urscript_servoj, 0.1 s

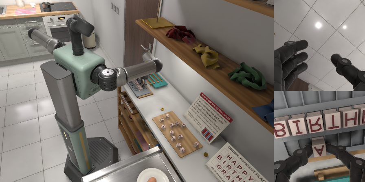R joints 91 22 -109 77 -68 6 84, 600 -116 68, 2 8 -100, 47 88 8, 18, tips 0 -19 144, 23 81 144, 0 17 146, -23 89 140. L joints 44 99 -86 84 -49 10 1, 250 700 -5, -1 0 -100, -19 98 0, 40, tips 0 29 145, 23 -28 147, 0 -28 147, -23 -28 147. Torso joints 802. Base. Camera -474 -856 1104, 60 45 -66, 64 -76 6
servoj([1.5850, 0.3803, -1.8983, 1.3455, -1.1830, 0.1118, 1.4697]) # right
rq_move(219) # right
set_thumb([0.000, -0.019, 0.144]) # right
set_index([0.023, 0.081, 0.144]) # right
set_middle([0.000, 0.017, 0.146]) # right
set_ring([-0.023, 0.089, 0.140]) # right
servoj([0.7597, 1.7210, -1.5001, 1.4704, -0.8528, 0.1698, 0.0105]) # left
rq_move(174) # left
set_thumb([0.000, 0.029, 0.145]) # left
set_index([0.023, -0.028, 0.147]) # left
set_middle([0.000, -0.028, 0.147]) # left
set_ring([-0.023, -0.028, 0.147]) # left
set_torso([0.802])
set_base([0.000, 0.000, 0.0000])

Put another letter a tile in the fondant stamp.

servoj([1.5875, 0.3617, -1.9056, 1.3385, -1.1954, 0.0992, 1.4806]) # right
rq_move(217) # right
set_index([0.023, 0.083, 0.144]) # right
servoj([0.7603, 1.7228, -1.4996, 1.4741, -0.8533, 0.1682, 0.0118]) # left
set_index([0.023, -0.027, 0.147]) # left
set_middle([0.000, -0.027, 0.147]) # left
set_ring([-0.023, -0.027, 0.147]) # left
set_base([0.000, 0.000, -0.0001])
